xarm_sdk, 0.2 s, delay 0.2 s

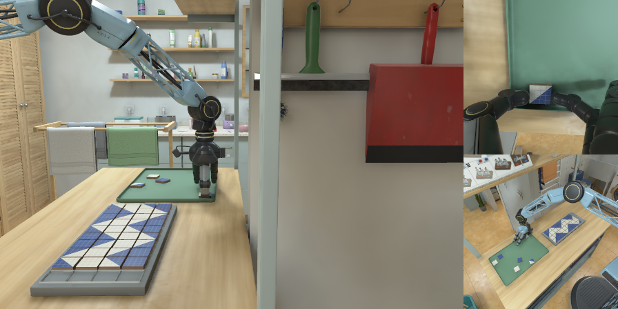R 831 368 13, 0 2 -100, -16 99 2, 38, tips 0 -32 158, 30 124 157, 0 30 160, -30 124 157. Camera 1041 -839 364, -10 98 -18, 99 10 0
arm.set_servo_cartesian([831.3, 367.9, 13.2, 179.1, 0.0, -170.8])
arm.set_gripper_position(214)
arm.move_thumb(0.0, -31.9, 157.9)
arm.move_index(30.3, 124.4, 157.3)
arm.move_middle(0.0, 29.7, 160.4)
arm.move_ring(-30.3, 124.4, 157.3)

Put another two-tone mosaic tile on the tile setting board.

arm.set_servo_cartesian([831.3, 367.8, 13.2, 179.1, 0.0, -170.8])
arm.set_gripper_position(158)
arm.move_thumb(0.0, -28.5, 157.7)
arm.move_index(30.3, 124.3, 157.5)
arm.move_middle(0.0, 24.7, 160.4)
arm.move_ring(-30.3, 123.9, 158.0)
